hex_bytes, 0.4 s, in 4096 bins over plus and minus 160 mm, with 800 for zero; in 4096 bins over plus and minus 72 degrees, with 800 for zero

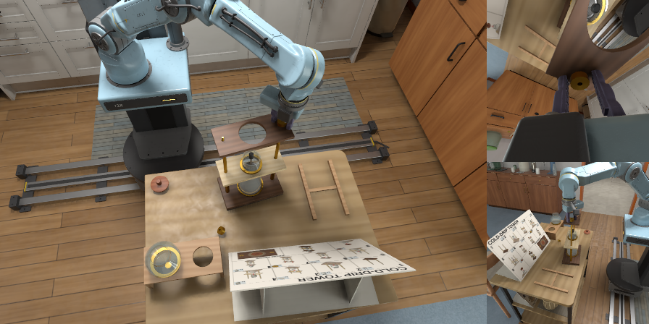R 117 676 502, 0 100 0, -85 0 53, 33. Base. Camera 1742, 0 87 50, 100 0 0

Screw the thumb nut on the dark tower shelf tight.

76383D805801803299895800800800
